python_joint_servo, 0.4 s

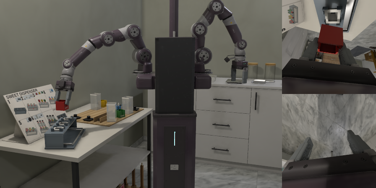R joints 91 -9 33 128 0 29 -25, 53 -417 299, 0 0 -100, 92 40 0, 94. L joints 111 23 69 39 -38 39 84, -203 634 217, -46 11 -88, -23 -97 -1, 55. Torso joints 792. Base. Camera -1931 139 592, 98 3 -19, 3 -100 -1
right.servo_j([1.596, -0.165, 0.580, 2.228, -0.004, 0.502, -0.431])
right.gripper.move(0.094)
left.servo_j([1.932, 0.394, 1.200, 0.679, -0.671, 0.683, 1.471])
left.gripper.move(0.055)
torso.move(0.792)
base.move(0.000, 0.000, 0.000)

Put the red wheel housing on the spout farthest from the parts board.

right.servo_j([1.595, -0.166, 0.581, 2.229, -0.004, 0.500, -0.431])
left.servo_j([2.080, 0.774, 0.943, 0.473, -0.625, 0.780, 1.463])
left.gripper.move(0.043)
